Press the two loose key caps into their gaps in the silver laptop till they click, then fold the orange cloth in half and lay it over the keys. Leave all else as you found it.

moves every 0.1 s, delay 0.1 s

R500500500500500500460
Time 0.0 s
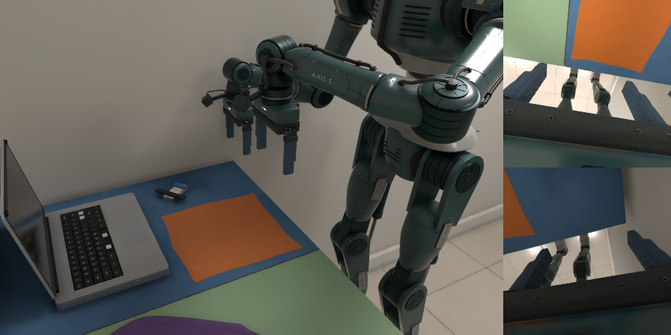C530 R491639525500600500459500591110e551609561 L513605444501600501459500591110e573560400

R504501500500499500460 L507501495499496500500
R511503500500498500460 L517503487498489501500
R519505500500496500460 L528504479496481501500
R526506499500495500460 L537505473494476502500
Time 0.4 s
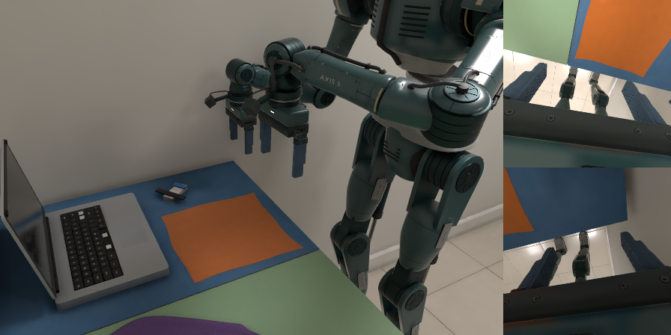C530 R494640525500600500457500590088e553610562 L518606440500600498449501586110e576560398

R528507499500494500461 L542507469494473502500
R529508500500494500500 L544507468494472502500
R528508500500494500500 L544506468494472501500
R528508500500494500500 L544506468494472501500
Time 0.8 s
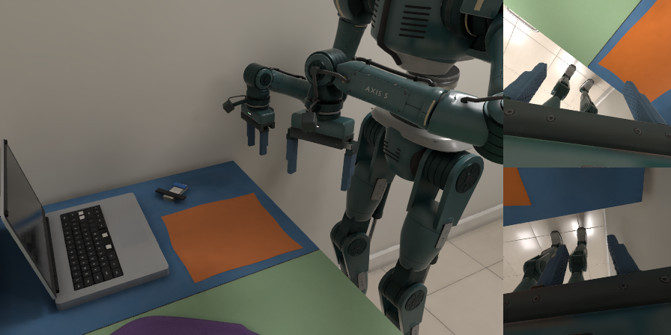C530 R507643525500600500449500586052e562612566 L536609427499599489419506558110e593562389

R528508500500494500500 L544506468494472501500e543492485
R529508500500494500500 L544507468493472501500e544489486
R529507500500495500500 L544507468493472501500
R529508500500495499500 L545506468494471502500
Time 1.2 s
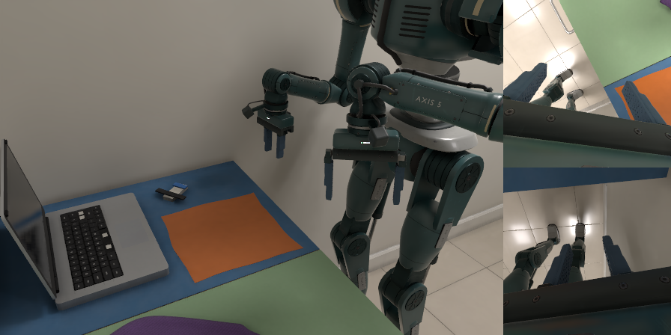C530 R519646525500600500442500581044e572612571 L555612413504598480402508519110e612559382

R528508500500494500500 L544505469494472502500
R528508500500494500500 L545506469494472501500
R529507499500494500500 L545506469494472502500
R528507500500494500500 L544506469493472502500
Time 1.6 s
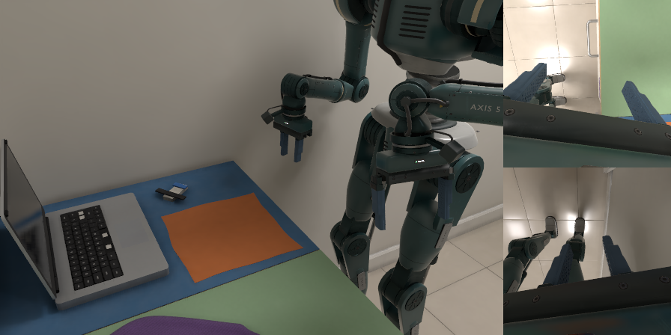C530 R531649525500600500435500576044e582611577 L575614400512596474403505476110e632552380

R524507500500495500500 L538505473494476501500
R518505500501497500500 L529504480496482501500
R511503500500498499500 L518502488498489500500
R505501500 L508501495499495500500
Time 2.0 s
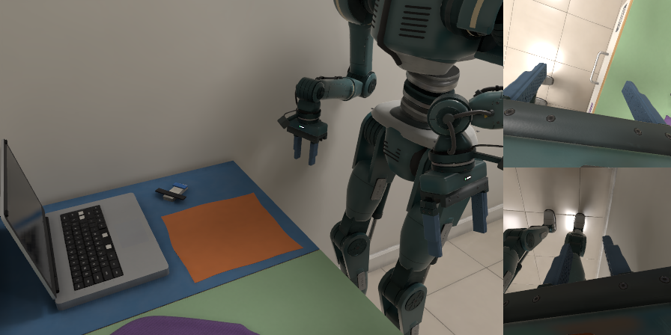C530 R541651525500600500430500572044e588609581 L590616390518594472416500446110e646542381

hold
R500500499500500500500
hold
B500500498
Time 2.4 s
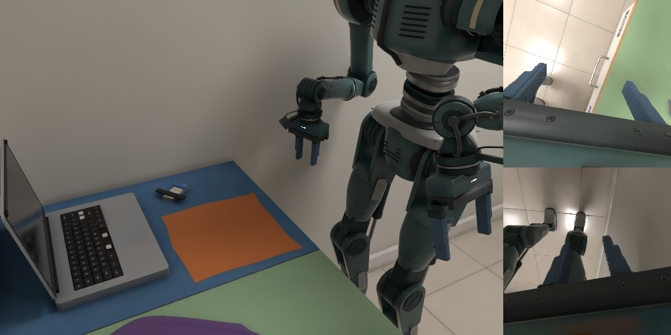C530 R542652525500600500430500571044e589609581 L590616389519594472417500444110e648541382

B501501493
B502502486
B503502478
B504503471
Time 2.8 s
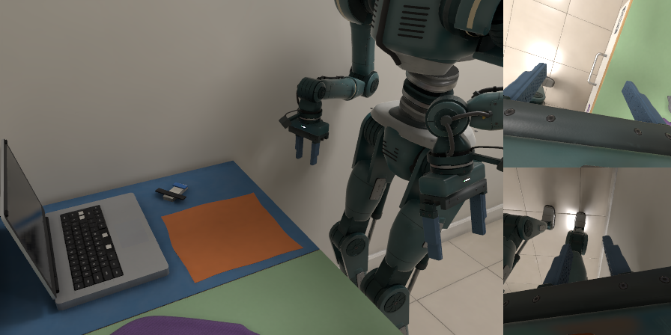C530 R542652526500600500432500573044e590609581 L587616389518594471416500446110e645541380

B505504465
B506504458
B507505452
B508506445
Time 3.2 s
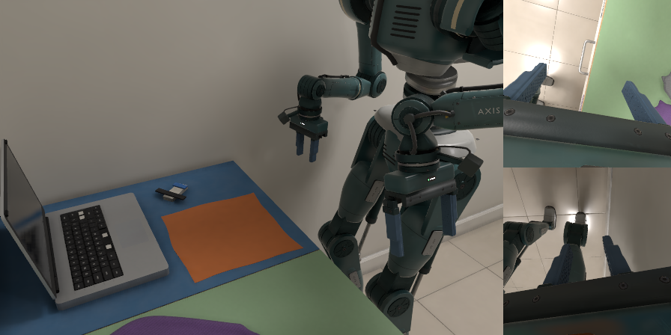C530 R542652531500600500441500581044e596609581 L571616390515594469410500456110e630541375

B508506441
B509506436
B510507431
B511507426
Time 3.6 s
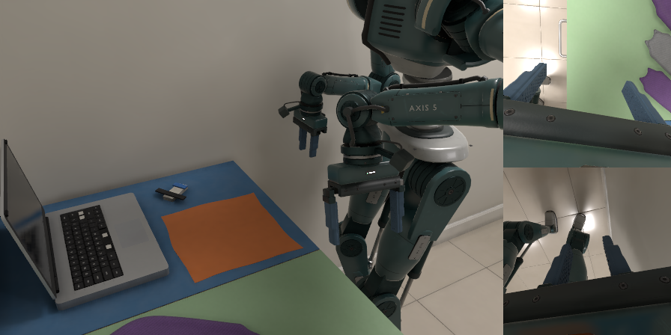C530 R544652540500600500456500590044e606609578 L547616396509594467404500473110e603541370

B511507423
B511508421
B512508419
B512508418
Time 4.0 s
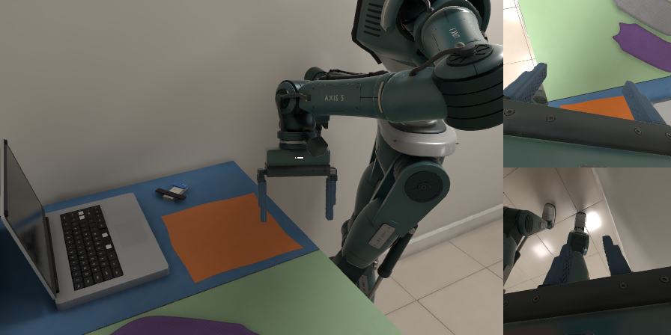C530 R550652551500600500482500598044e621609571 L515616411500594466400500500110e558541373

B512508416
B512508416
B512508416
B512508418
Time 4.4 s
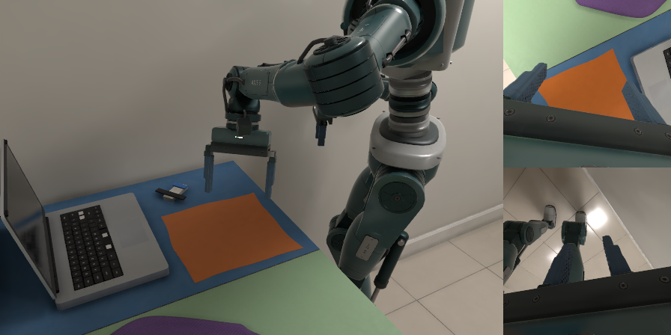C530 R557652558500600500504500600044e630609564 L492616430493594467402500522110e530541381

B512508418
B511508421
B511508424
B511507426
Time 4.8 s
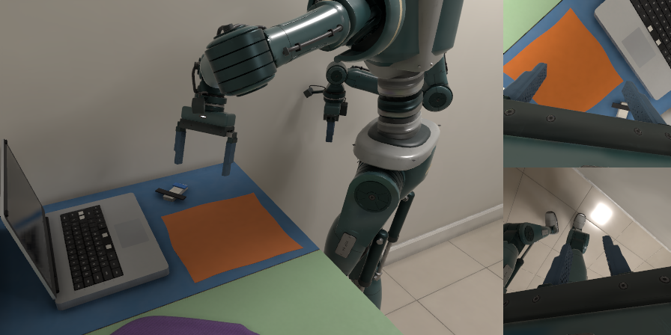C530 R566652565500600500528500596044e638609552 L472616456485594470411500545110e497541400

B510507430
B509506435
R501500500 B508506440
B508505445
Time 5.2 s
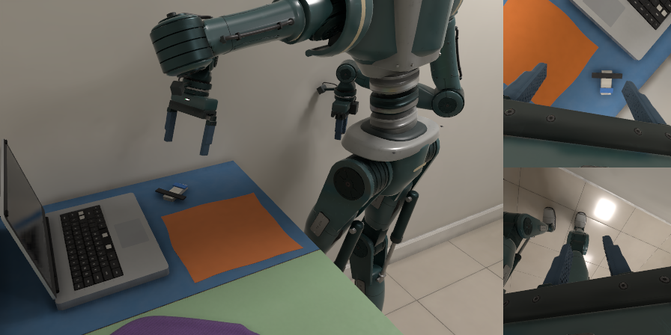C530 R575652568500600500547500588044e643609541 L460616481479594473422500562110e473541422

B507505451
B506505458
R500500500 B505504463
B504503470
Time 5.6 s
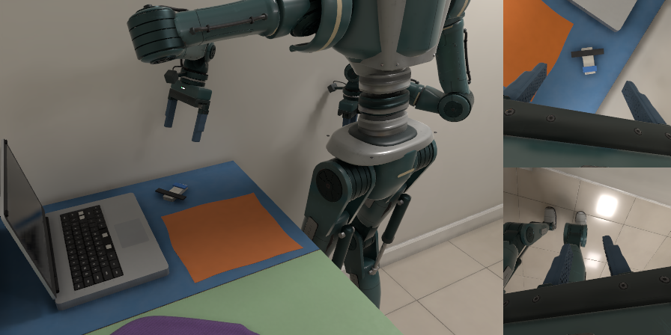C530 R582652570500600500559500581044e645609533 L456616500475594477431500573110e459541440

B503502477
B502502485
B501501492
hold
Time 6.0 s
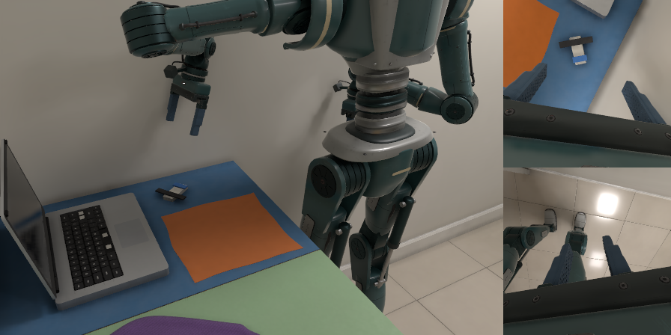C530 R585652570500600500564500577044e646609529 L455616508474594478436500577110e453541450

hold
hold
hold
L498508496500508498460
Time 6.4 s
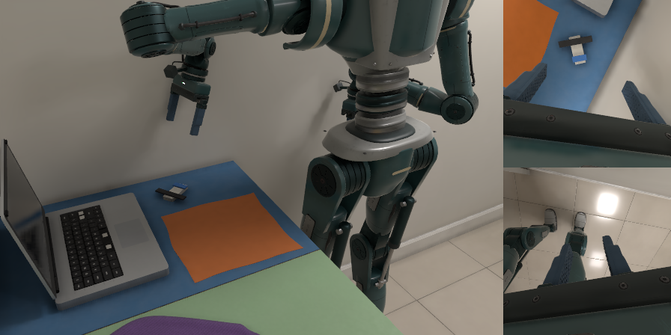C530 R585652570500600500564500577044e646609528 L455616508474594478436500577110e453541451

L496516492500516495460
L494522488500522493460
L493525487501526492460
L493526486501528491460
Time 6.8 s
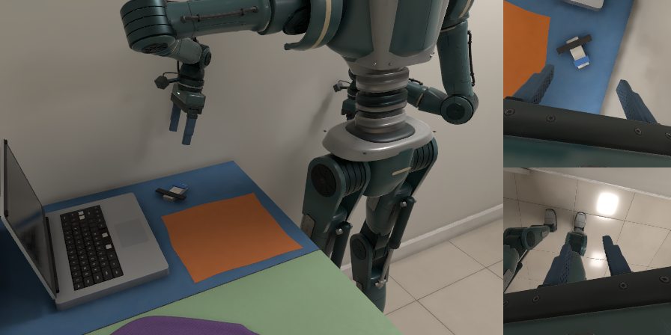C530 R585652570500600500564500577044e646609528 L453623505477596485458504590087e454538447

L494526487501527491460
L494526486501527491460
L494526486501527492467
L494526486501528492500
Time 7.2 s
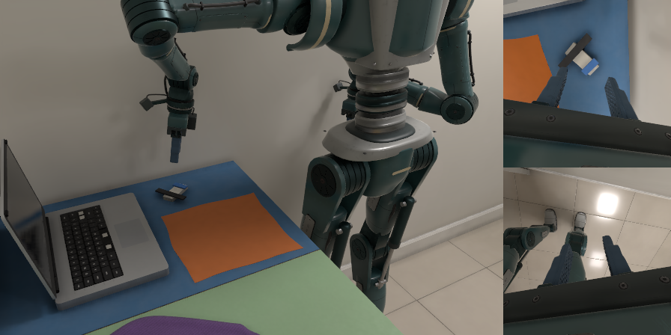C530 R585652570500600500564500577044e646609528 L450635499486599495498505600051e456533444

L495526486500527492500
L494527486500525492500
L494528486500522493500
L496525489500515496500
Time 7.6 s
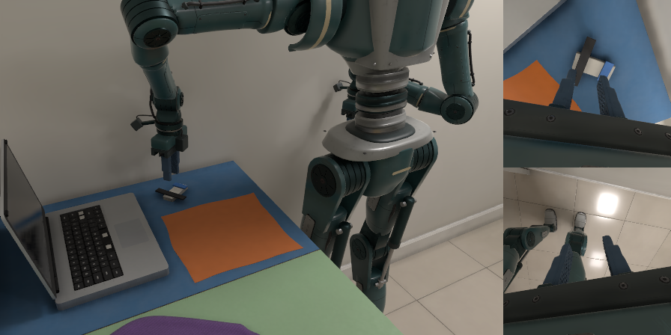C530 R585652570500600500564500577044e646609528 L448647493497600499536502593031e456534444

L498520493500507498500
L499511497500503499500
L499504499
hold
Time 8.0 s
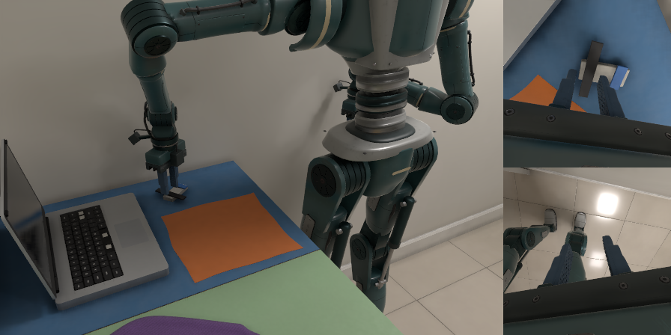C530 R585652570500600500564500577044e646609528 L447654490500600500546500589031e455539446

hold
L499504502
L499509503
L499511503
L499509501
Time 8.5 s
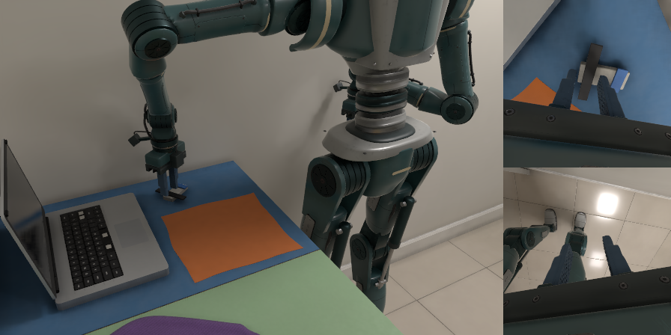C530 R585652570500600500564500577044e646609528 L446656491500600500546500589031e455541447

L500505500
L500502500
hold
L500501500500500500469
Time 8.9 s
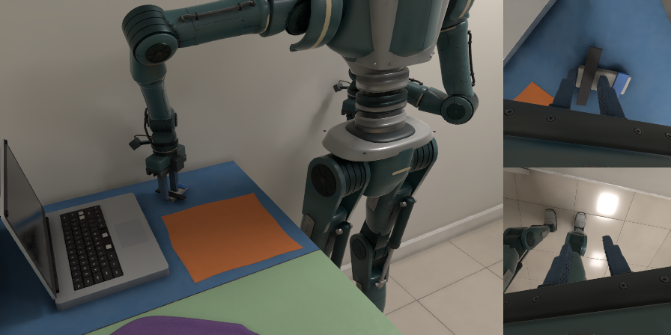C530 R585652570500600500564500577044e646609528 L446658491500600500545500589031e454543447

hold
hold
hold
hold
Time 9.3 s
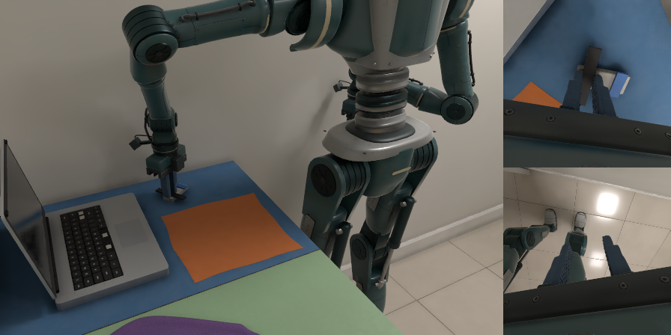C530 R585652570500600500564500577044e646609528 L446658492500600500546500589015e454543447

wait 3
L499490498
L498478496500501500500
L493471489500505500500
L487472477500509500500
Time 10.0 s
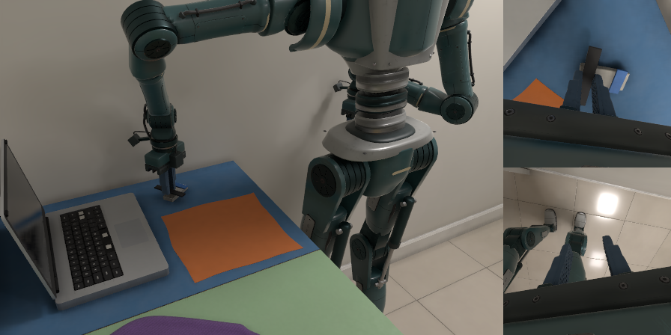C530 R585652570500600500564500577044e646609528 L446652490500600500547500588015e455536444

L482483466500513500500
L479494460500515500500
L476499457500516500500
L476500456499517500500
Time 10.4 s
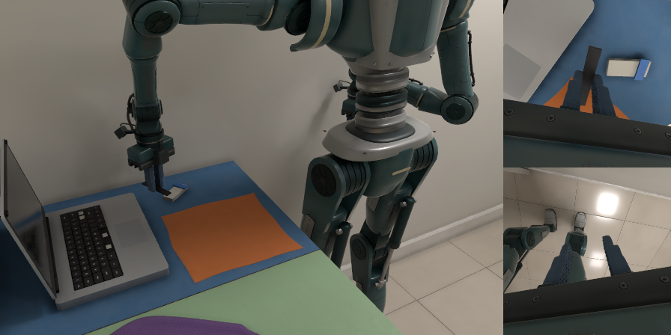C530 R585652570500600500564500577044e646609528 L439646478500600500561500579015e458528441

L476500457499517500500e505497493
L476500457499517500500e504500494
L476500457499517500500e503500496
L478501457499517500500e501505497
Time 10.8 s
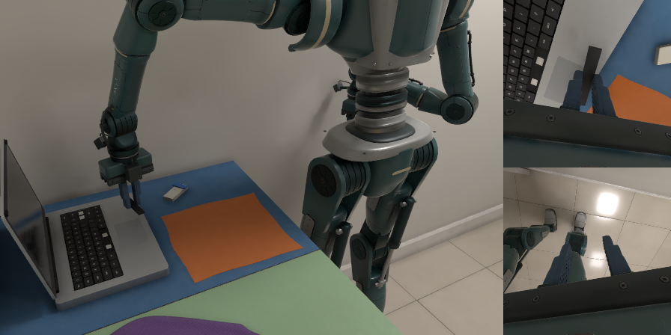C530 R585652570500600500564500577044e646609528 L429646459500600500578500562015e460526439

L481506465500513500500
L484512472500509501500
L488516479500505501500
L492515485499503500500
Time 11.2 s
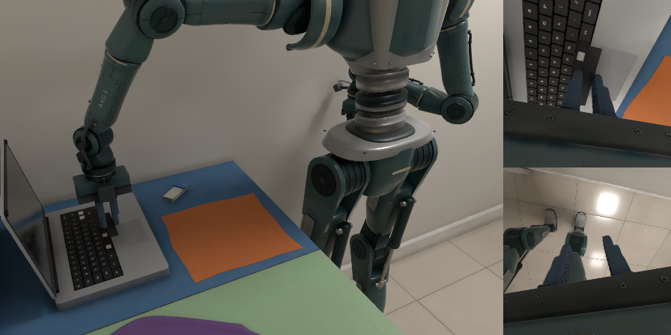C530 R585652570500600500564500577044e646608528 L420649443500600500589500546015e459530439

L496510492
L499503498500500500500
L500500500
hold
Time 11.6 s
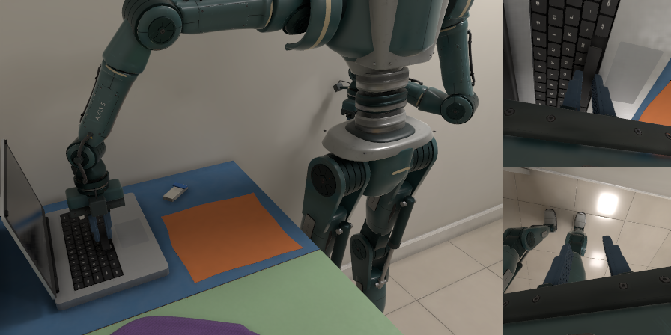C530 R585652570500600500564500577044e646608528 L418653439500600500590500544015e458534441

hold
L502506505500499500500
L502510509500498500500
L502509507
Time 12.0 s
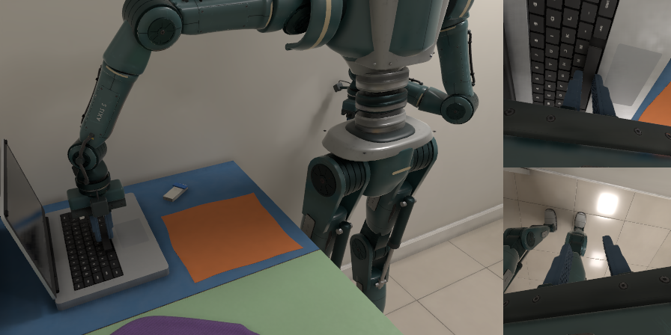C530 R585652570500600500564500577044e646608528 L418655441500600500589500545015e457535441

L500504502
hold
hold
L500500500500500500510
L500500500500500500506
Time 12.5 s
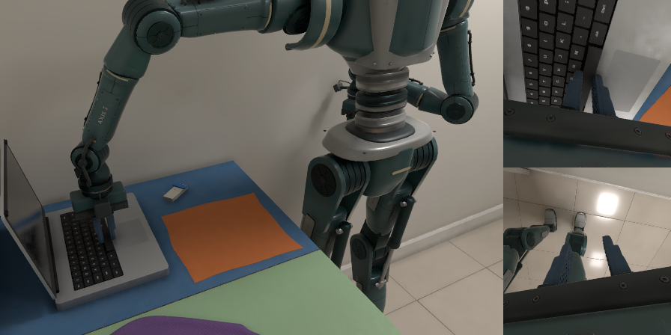C530 R585652570500600500564500577044e646608528 L419656442500600500589500546015e457536442

hold
hold
hold
L499497500
L498495500
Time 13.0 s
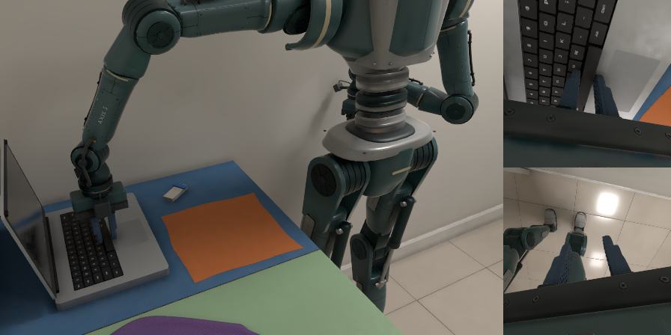C530 R585652570500600500564500577044e646608528 L419656442500600500589500546021e457536442

L499496500
hold
hold
L500500500500500500479
hold
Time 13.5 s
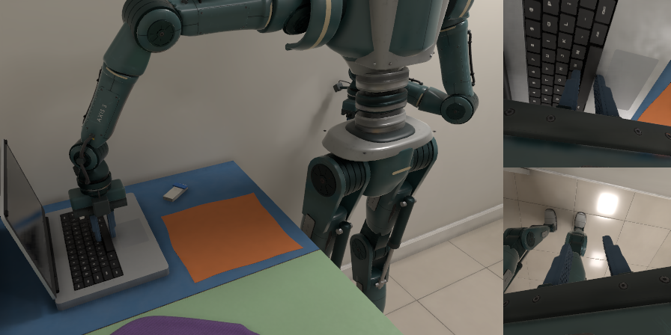C530 R585652570500600500564500577044e646608528 L418655442500600500589500546021e457535442

hold
hold
hold
hold
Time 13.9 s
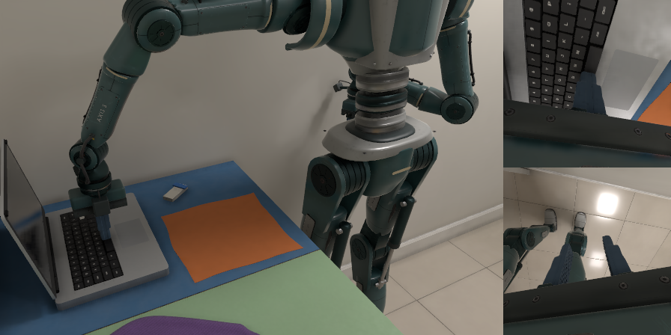C530 R585652570500600500564500577044e646608528 L418655442500600500589500546000e457535442

hold
L500502500
L500505500
L500506500
L500506500
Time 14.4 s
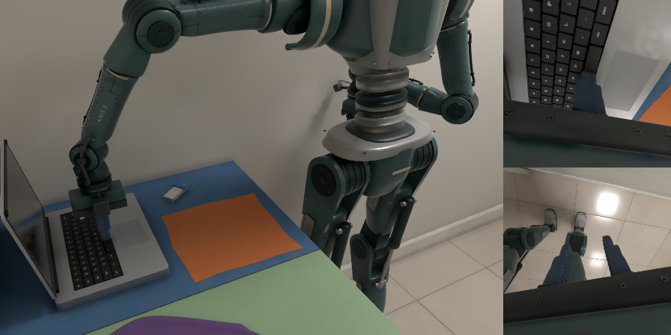C530 R585652570500600500564500577044e646608528 L418656442500600500589500546000e457536442

L500508500
L500509500
L499509500
hold
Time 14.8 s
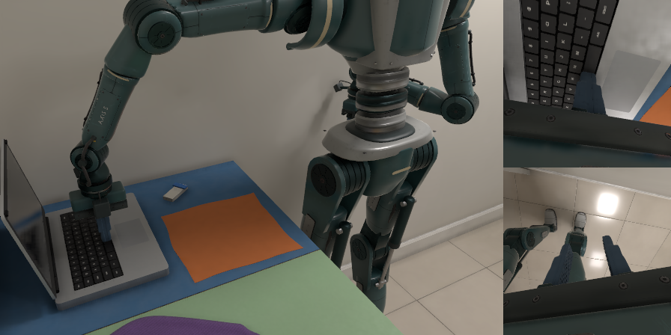C530 R585652570500600500564500577044e646608528 L418656442500600500589500546000e456537443

hold
L500496501
L502483504500499500532
L510476518500494500500
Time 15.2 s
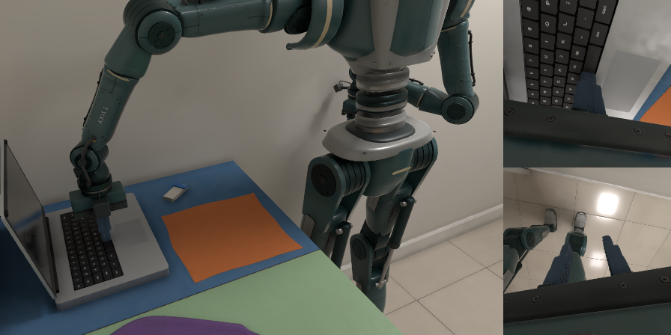C530 R585652570500600500564500577044e646608528 L418656442500600500589500546000e457536442

L519477533500489500500
L523488544500486501500
L524497547501484500500
L526501548501484500500
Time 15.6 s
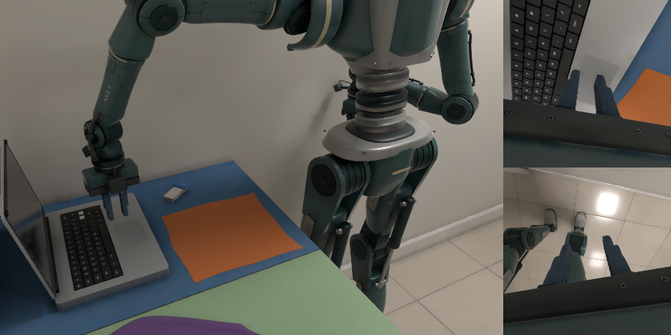C530 R585652570500600500564500577044e646608528 L425647454500600499582501558027e459527439

L527500548500484500500
L527500548500484500500
L526501548501483500500
L526502548501483500500
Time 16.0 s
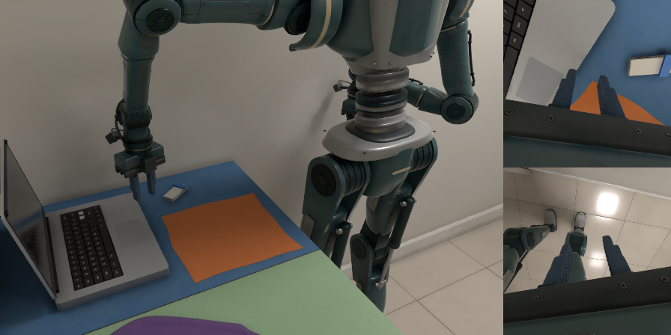C530 R585652570500600500564500577044e646608528 L436647475500600499566501575032e458529441

L525503546501485500500
L522508540500488500500
L518513533500492499500
L514516525501495499500
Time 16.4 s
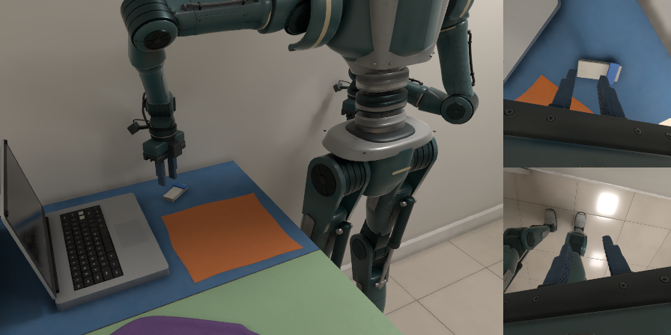C530 R585652570500600500564500577044e646608528 L447649494499600500549501587032e455537445

L509516517
L505511508
hold
hold
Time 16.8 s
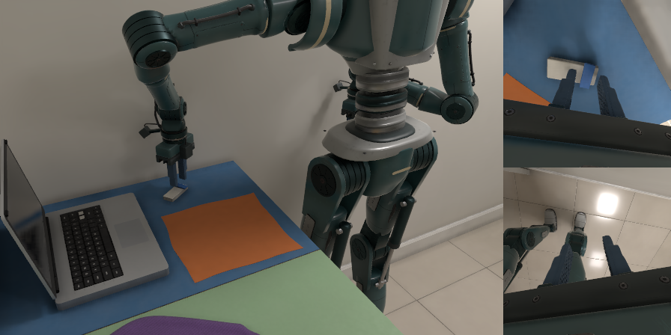C530 R585652570500600500564500577044e646608528 L451655502500600500545500589032e453546450

hold
L500503500
L500507500
L500508499
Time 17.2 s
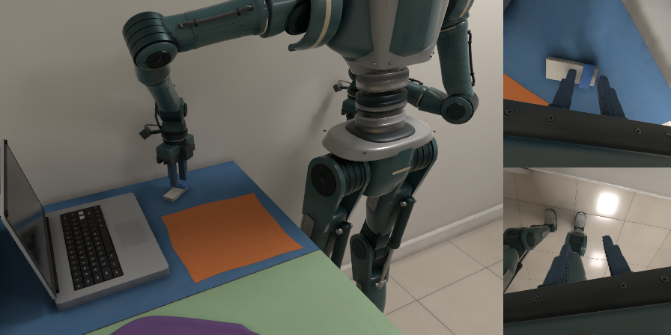C530 R585652570500600500564500577044e646608528 L451656502500600500545500589032e453546450

L499507499
L500505499
hold
hold
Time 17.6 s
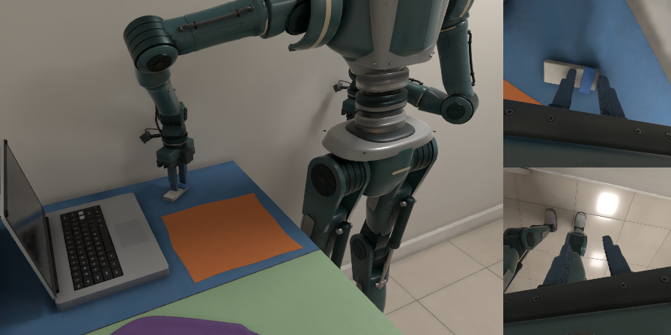C530 R585652570500600500564500577044e646608528 L451658502500600500545500589032e453548451

L500502500499500500468
hold
hold
hold
hold
